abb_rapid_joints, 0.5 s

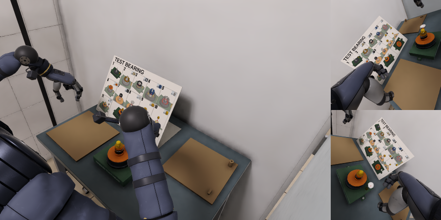R joints 16 48 -15 138 45 -89 26, 423 -220 1032, 0 0 -100, 94 34 0, 46, tips 15 17 125, 24 77 125, 7 77 125, -10 40 66, -22 39 60. L joints 29 48 -27 120 58 -77 5, 485 196 1012, 0 0 -100, -77 63 0, 43, tips 15 -18 124, 24 -76 125, 7 -75 125, -10 -40 66, -21 -39 59. Torso joints 780. Base. Camera 20 -510 1568, 70 37 -62, 51 -86 6
T_ROB_R: MoveAbsJ [15.6,48.0,-14.6,137.7,45.4,-89.5,26.0], vmax, fine, tool0;
T_ROB_R: g_MoveTo 45.7;
T_ROB_R: Set_thumb [14.5,16.6,124.5];
T_ROB_R: Set_index [24.1,77.2,125.3];
T_ROB_R: Set_middle [6.6,77.4,125.3];
T_ROB_R: Set_ring [-9.8,40.0,66.0];
T_ROB_R: Set_little [-21.5,38.9,59.6];
T_ROB_L: MoveAbsJ [28.8,47.7,-27.5,120.2,57.6,-77.0,4.8], vmax, fine, tool0;
T_ROB_L: g_MoveTo 43.0;
T_ROB_L: Set_thumb [15.1,-17.7,124.3];
T_ROB_L: Set_index [24.2,-76.2,125.4];
T_ROB_L: Set_middle [6.6,-75.3,124.8];
T_ROB_L: Set_ring [-9.8,-40.1,66.2];
T_ROB_L: Set_little [-21.0,-38.9,59.4];
Set_torso [780.4];
Set_base [0.0,0.0,0.0];

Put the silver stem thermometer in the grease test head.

Stop;
